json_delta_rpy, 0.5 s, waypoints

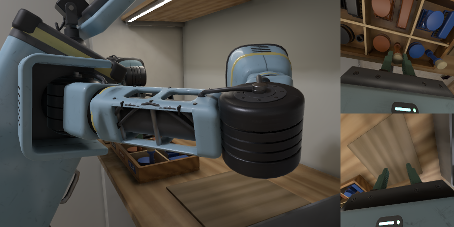R 441 -341 140, 0 0 -100, -35 -94 0, 48. L 339 72 103, -1 0 -100, -12 -99 1, 26. Base. Camera -32 -761 358, 51 84 -19, 85 -53 -4

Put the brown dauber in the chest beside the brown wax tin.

{"right": {"position": {"x": 0.3, "y": 0.1, "z": -0.3}}, "left": {"position": {"x": -0.4, "y": 0.4, "z": -13.1}, "rotation": {"roll": 0.1, "pitch": 0.0, "yaw": 0.0}, "grip": 0.18}, "base": {"forward": 0.0, "left": 0.2, "turn_left": 0.0}}
